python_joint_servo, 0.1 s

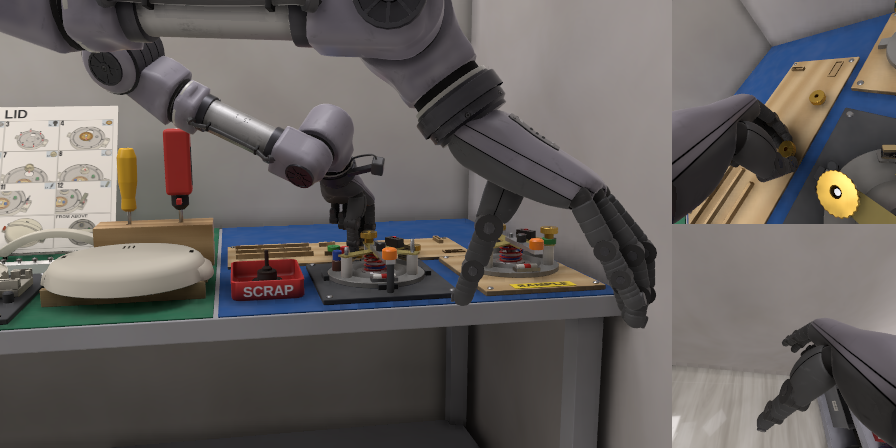R joints 28 -15 58 161 50 -170, 622 -8 113, 0 0 -100, 100 0 0, 96, tips 15 -12 123, 26 105 124, 5 106 125, -16 106 122, -40 102 103. L joints -9 26 72 -13 -63 97, 315 579 15, 0 0 -100, -6 -100 0, 20, tips 15 -28 124, 22 -63 126, 5 -63 125, -11 -40 64, -27 -38 57. Torso joints 756. Base. Camera 627 -523 253, -30 94 -17, 95 30 -1
right.servo_j([0.494, -0.261, 1.005, 2.803, 0.876, -2.961])
right.gripper.move(0.096)
right.move_thumb(0.015, -0.012, 0.123)
right.move_index(0.026, 0.105, 0.124)
right.move_middle(0.005, 0.106, 0.125)
right.move_ring(-0.016, 0.106, 0.122)
right.move_little(-0.040, 0.102, 0.103)
left.servo_j([-0.158, 0.448, 1.251, -0.232, -1.095, 1.693])
left.gripper.move(0.020)
left.move_thumb(0.015, -0.028, 0.124)
left.move_index(0.022, -0.063, 0.126)
left.move_middle(0.005, -0.063, 0.125)
left.move_ring(-0.011, -0.040, 0.064)
left.move_little(-0.027, -0.038, 0.057)
torso.move(0.756)
base.move(0.000, 0.000, 0.000)

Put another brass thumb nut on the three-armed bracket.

left.servo_j([-0.175, 0.463, 1.299, -0.213, -1.127, 1.688])
left.gripper.move(0.005)
left.move_thumb(0.016, -0.037, 0.122)
left.move_index(0.022, -0.058, 0.124)
left.move_middle(0.005, -0.059, 0.123)
left.move_ring(-0.011, -0.040, 0.061)
left.move_little(-0.027, -0.038, 0.055)
